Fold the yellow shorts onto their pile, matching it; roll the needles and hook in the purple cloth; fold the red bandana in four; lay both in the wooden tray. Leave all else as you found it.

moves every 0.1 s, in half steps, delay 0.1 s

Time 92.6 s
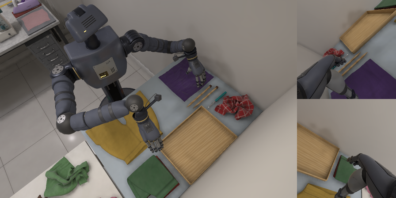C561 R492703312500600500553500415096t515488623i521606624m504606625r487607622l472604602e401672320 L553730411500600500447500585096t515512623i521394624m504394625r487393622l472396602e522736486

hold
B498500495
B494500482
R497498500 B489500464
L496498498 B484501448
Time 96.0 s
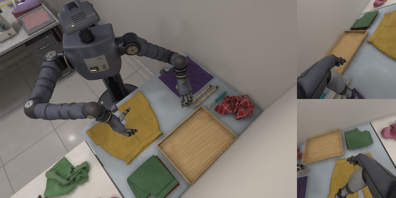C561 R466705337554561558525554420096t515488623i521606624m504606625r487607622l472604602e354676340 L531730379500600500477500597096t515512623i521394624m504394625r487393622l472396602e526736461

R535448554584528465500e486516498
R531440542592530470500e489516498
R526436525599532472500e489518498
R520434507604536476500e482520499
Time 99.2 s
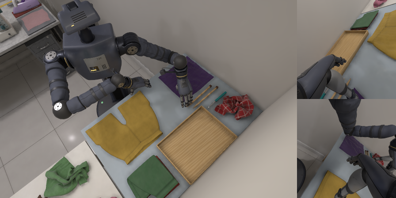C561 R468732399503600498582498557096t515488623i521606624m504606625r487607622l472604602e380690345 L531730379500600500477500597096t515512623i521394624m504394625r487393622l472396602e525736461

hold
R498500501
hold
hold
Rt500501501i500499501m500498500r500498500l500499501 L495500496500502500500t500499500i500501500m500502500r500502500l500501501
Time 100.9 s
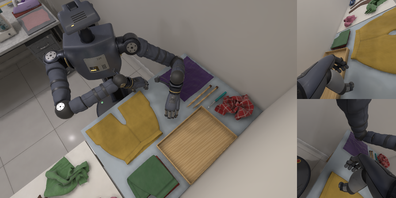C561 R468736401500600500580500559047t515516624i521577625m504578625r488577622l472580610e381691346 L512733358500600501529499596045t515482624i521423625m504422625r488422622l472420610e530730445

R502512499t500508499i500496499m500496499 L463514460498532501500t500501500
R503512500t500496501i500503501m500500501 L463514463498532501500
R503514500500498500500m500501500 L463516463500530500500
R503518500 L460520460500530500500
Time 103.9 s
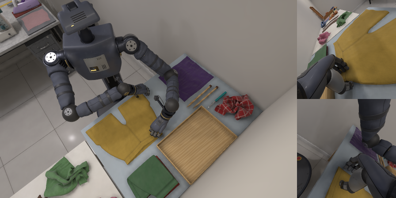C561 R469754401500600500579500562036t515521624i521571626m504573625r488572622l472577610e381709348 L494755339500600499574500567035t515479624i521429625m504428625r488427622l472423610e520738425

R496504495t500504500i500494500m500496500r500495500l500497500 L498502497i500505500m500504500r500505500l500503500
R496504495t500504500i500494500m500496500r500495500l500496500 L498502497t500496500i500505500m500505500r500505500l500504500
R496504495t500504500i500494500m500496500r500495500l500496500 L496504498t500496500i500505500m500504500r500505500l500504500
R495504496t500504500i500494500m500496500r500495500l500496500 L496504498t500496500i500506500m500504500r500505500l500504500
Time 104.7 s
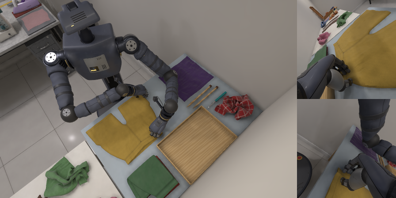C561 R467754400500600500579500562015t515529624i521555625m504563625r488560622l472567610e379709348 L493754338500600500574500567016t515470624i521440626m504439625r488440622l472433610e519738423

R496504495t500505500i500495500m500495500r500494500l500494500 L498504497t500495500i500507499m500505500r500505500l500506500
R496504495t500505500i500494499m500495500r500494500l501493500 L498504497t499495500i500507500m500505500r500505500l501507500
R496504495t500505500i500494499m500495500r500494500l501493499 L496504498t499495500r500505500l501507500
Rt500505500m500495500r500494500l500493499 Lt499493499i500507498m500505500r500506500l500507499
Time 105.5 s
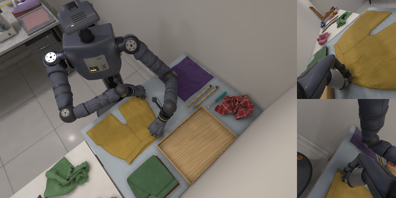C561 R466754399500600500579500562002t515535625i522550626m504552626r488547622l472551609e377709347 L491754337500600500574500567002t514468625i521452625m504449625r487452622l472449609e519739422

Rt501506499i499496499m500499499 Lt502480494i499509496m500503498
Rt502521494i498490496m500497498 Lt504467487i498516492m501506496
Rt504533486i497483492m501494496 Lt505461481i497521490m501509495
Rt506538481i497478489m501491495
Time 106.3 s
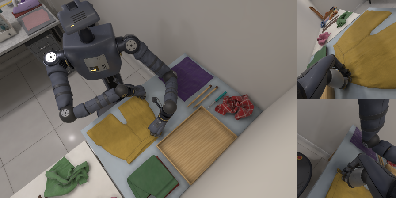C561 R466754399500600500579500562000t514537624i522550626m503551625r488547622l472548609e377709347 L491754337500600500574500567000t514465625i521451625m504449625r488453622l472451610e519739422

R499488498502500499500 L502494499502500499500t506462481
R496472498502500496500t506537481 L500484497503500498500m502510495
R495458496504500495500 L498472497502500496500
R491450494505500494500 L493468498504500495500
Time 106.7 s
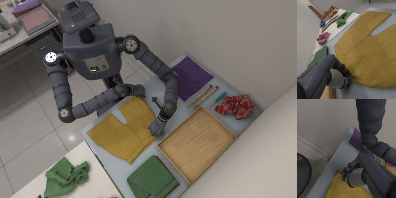C561 R466750398502600501579498562000t514537624i522550626m502551625r488547622l472548609e376708347 L492752337501600501574498567000t514465625i521451625m503450625r488453622l472451610e519738421

R488448491505500494500 L492468496504500495500t505461480
R486448488505500494500 L491470492505500496500
R482448486505500494500 L490470490505500496500
R478452484505498494500 L487470490505500496500
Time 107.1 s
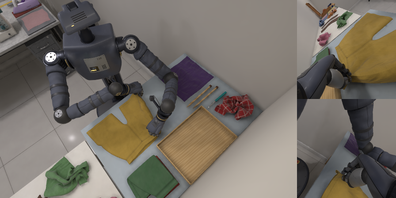C561 R463739396507600505579492561000t514537624i522550626m502551625r488547622l472548609e372705344 L490745335505600504574494567000t514465625i521451625m503450625r488453622l472451610e519734416

R476454481505500494500e464484489 L484472489504500495500
R475456479505500494500 L484474489504500495500
R473458477505500494500 L483476487504500495500
R471464477504500495500t506537481 L484476485504500495500
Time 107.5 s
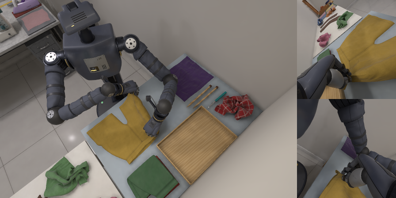C561 R458729392512599509578485561000t514537624i522550626m502550625r488547622l472548609e365702342 L487740333508599508573489567000t514465625i521451625m503450625r488453622l472451610e518731409

R471468477504500495500 L483480487
R480476483 L486486491502500499500
R487486490503500498500 L491492494502500499500
R494494495
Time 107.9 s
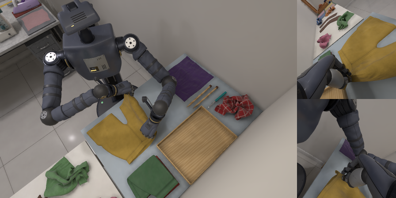C561 R453723388515598511577481561000t514537624i522550626m502550625r488547622l472548609e357701341 L484736331510599509573486567000t514465625i521451625m503450625r488453622l472451610e516728404

hold
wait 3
R499496498 L499496498
R496490495 L498494497502500499500
R490482490502500499500 L496490495
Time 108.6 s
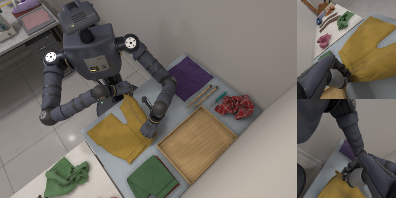C561 R453722387515598512577480560000t514537624i522550626m502550625r488547622l472548609e356702341 L484736330510599510573486567000t514465625i521451625m503450625r488453622l472451610e516727403

R484476485502500496500 L494486492502500499500e503480488
R476470481504500495500 L489482488502500496500e507470485
R469466475504500495500 L485480486504500495500e499470478
R461466467504500495500 L481480481504500495500
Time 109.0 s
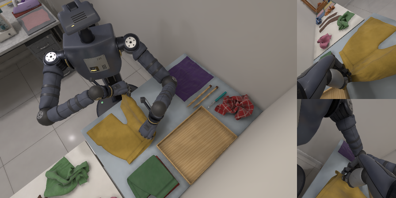C561 R450717384518597514577478560000t514537624i522550626m502550625r488547622l472548609e352701341 L483733329512599511573484566000t514465625i521451625m503450625r488453622l472451610e516723400

R456468460505500494500 L476482478504500495500
R451474457507498492500 L472484476504500495500e483474467
R448480456505498494500 L469486475505502496500e487466470
R445488456505500494500 L469490475504500495500e485468469
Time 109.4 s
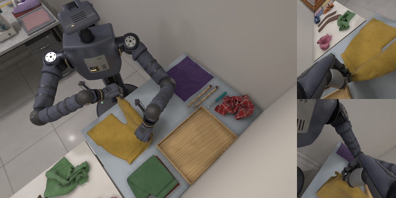C561 R441711376522596517575472559000t514537624i522550626m502550625r488547622l472548609e341702342 L478729324516598514572479566000t515465625i521451625m503450625r488453622l472451610e513718393

R445492456505500494500 L468494474504500495500
R446496453508500494500 L467498472504500495500
R446498453507500492500 L467498472504500495500
R447506455505500494500e448514521 L470502473505500494500
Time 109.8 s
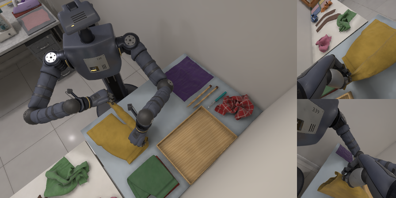C561 R429708367527594521574465558000t514537624i522550626m502550625r488547622l472548609e329706345 L471728319519597517572474565000t515465625i521451625m503450625r488453622l472451610e508713387

R447512455505500494500e451510521 L471504474505500494500
R447516455505500494500 L469508475504500495500
R448520456505500494500 L471512474504500495500
R450528460507500492500 L471514474504500495500
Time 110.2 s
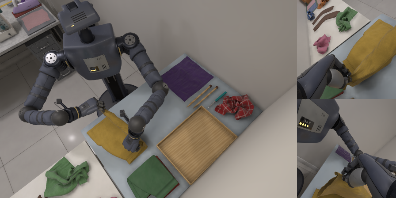C561 R418710357533591525572459556000t514537624i522550626m502550625r488547622l472548609e319709350 L465728313523595521570469564000t515465625i521451625m503450625r488453622l472451610e501710380

R450532460507500492500 L472516476504500495500
R453538460505498494500 L473520477504500495500
R455540463505498494500 L473524477504500495500e469486481
R459546465505500494500 L476526478504500495500e475478483
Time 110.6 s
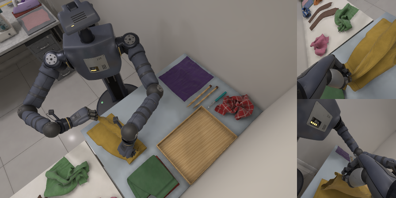C561 R407717348538588529569452554000t514537624i522550626m502550625r488547622l472548609e312714355 L459732308527593525569464563000t515465625i521451625m503450625r488453622l472451610e493707376

R462550469505500494500 L479526481505500494500e475480486
R464554472507500492500 L481530484505500494500
R468558474507500492500 L484532485504500495500
R475556479505500494500 L488530487504500495500
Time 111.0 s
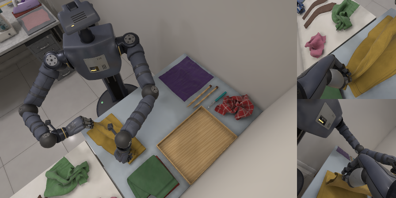C561 R399728341543584534566446552000t514538624i522551626m502550625r488547622l472548609e308719359 L455738303531591528567458561000t515465625i521451625m503450625r488453622l472451610e487704372

R481550484504500495500 L490528490504500495500
R487542490505500496500e500510507 L492524493
R492534493503500498500 L495518496502500499500
R495522496 L499512498502500499500
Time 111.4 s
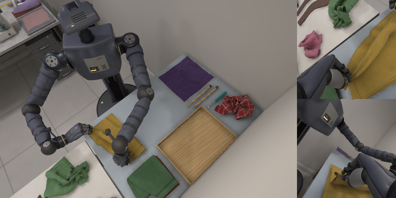C561 R395738337547580537563441550000t514538624i522551626m502550625r488547622l472548609e308723362 L452744301534589531566454560000t515465625i521451625m503450625r488453622l472451610e481704371

R498514497502500499500 L499508498
R499506498
R500502500500500500500
L500500500
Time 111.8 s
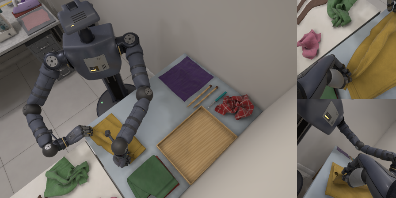C561 R394742336548579538563439549000t514538624i522551626m502550625r488547622l472548609e308724362 L452746301534589531565453560000t515465625i521451625m503450625r488453622l472451610e480704370

hold
R500498503
R504490505498500501500 L502494503
R510480510 L509488508498502501500
R520466517496500505500 L518480514497500502500
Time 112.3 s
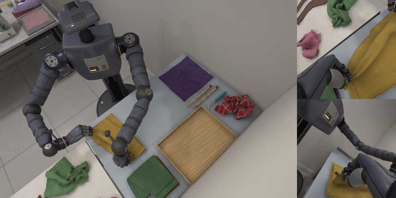C561 R395741337547580537563440549000t514538624i522551626m502550625r488547622l472548609e308724362 L452746301534589531565454560000t515465625i521451625m503450625r488453622l472451610e480704371

R531452525495500506500 L524476519496500505500
R537446530493500508500 L527470523495500506500
R539448533494500509500 L529470523495500506500
R545448537493500510500e511472477 L531470525495500506500
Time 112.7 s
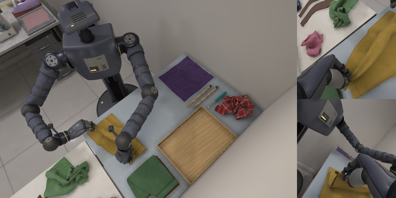C561 R400733341544583534565445551000t514538624i522551626m502550625r488547622l472548609e309721360 L456741304532591528567458561000t515465625i521451625m503450625r488453622l472451610e489706374

R546450538492500509500 L531470529496500505500
R547454540492500509500 L533470528496500505500
R551460542494500509500 L533474528495500506500
R552466544494500509500 L531478529495500506500
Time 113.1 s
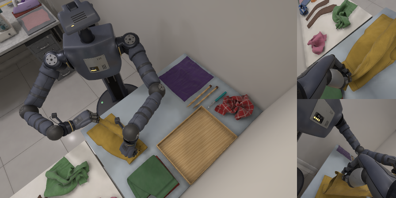C561 R410722349537588529569453555000t514538624i522551626m502550625r488547622l472548609e312716355 L463734310528593525569463563000t515465625i521451625m503450625r488453622l472451610e498708378

R553474545493500508500 L531484529496500505500
R552480544493500508500m502493496 L529486526496500505500
R550486540495500506500 L527490523496500505500
R538490531e528486484 L520494517498500504500
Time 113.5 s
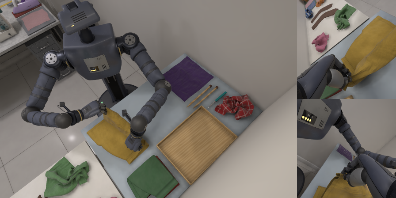C561 R421717359531592525572460557000t511542623i522551626m504546623r488547622l472548609e321712350 L469731316524595521570468564000t515465625i521451625m503450625r488453622l472451610e506710384

R523494521498500501500 L513496510
R509498508 L504498505
L501500502500500500500
R500500500
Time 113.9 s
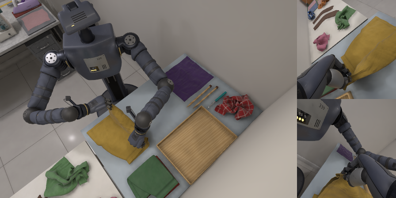C561 R427715363529593523573463558000t512542623i522550626m504548624r488547622l472548609e325710347 L472730319522596520571470564000t515465625i521451625m503450625r488453622l472451610e509710387

L500500500
hold
hold
hold
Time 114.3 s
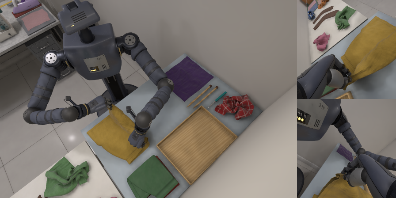C561 R427715363529593523573462557000t512542623i522550626m504548624r488547622l472548609e325710347 L472730319522596520571471564000t515465625i521451625m503450625r488453622l472451610e510711387

hold
hold
hold
hold
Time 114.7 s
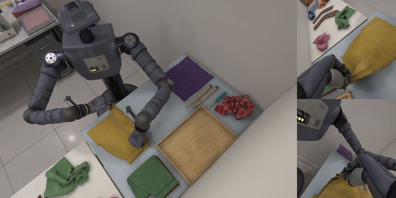C561 R427715363529593523573462558000t512542623i522550626m504548624r488547622l472548609e325710347 L472730319522596520571471564000t515465625i521451625m503450625r488453622l472451610e509711387

hold
R496506498 L499502498
R492512493503500498500 L495506496502500499500
R486522488505500494500 L490514493503500498500
R477532482506500491500 L486518488504500495500
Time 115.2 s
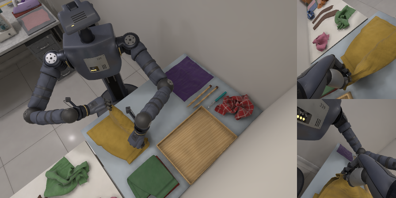C561 R426717362531592525572461557000t512542623i522550626m504548624r488547622l472548609e324711348 L471731318522595520571470564000t515465625i521451625m503450625r488453622l472451610e509711386

R471542477507500490500 L482524486505500494500
R468546474507500490500 L480526483505500494500
R467548472507500490500 L479526481505500494500
R464546472507500490500 L479526481507500492500
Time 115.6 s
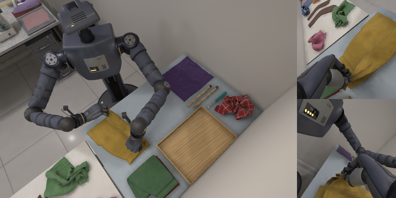C561 R420726358537588529569452555000t512542623i522550626m504548624r488547622l472548609e318719353 L468736315526593524569464563000t515465625i521451625m503450625r488453622l472451610e505711383

R463544470508500491500 L479524481507500492500
R463544470508500491500 L479524481506500491500
R463542470507500490500e481516521 L479524481506500491500
R462540469507500490500e484514519 L479524481507500492500
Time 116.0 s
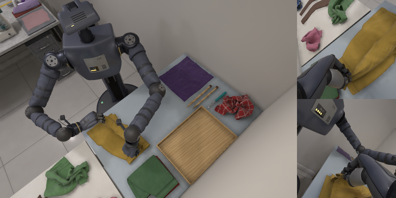C561 R412735351544583535565444551000t512542623i522550626m504548624r488547622l472548609e313725359 L464741311532590529567457561000t515465625i521451625m503450625r488453622l472451610e497710379

R461540467508500491500e487514517 L477522482507500492500
R461538467508500491500 L477522482507502490500
R461536467507500490500 L477522479507500490500
R459534468507500490500 L477522479508500491500
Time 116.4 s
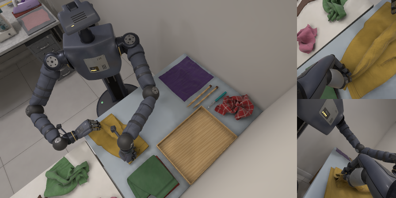C561 R404744344550577539561436547000t512542623i522550626m504548624r488547622l472548609e310728363 L459746307538586534564449558000t515465625i521451625m503450625r488453622l472451610e489708374

R463530470507500492500 L479520481508500491500
R468526474505500494500 L481518484507500492500
R477518482504500495500 L487512490504500495500
R486510488 L494508495
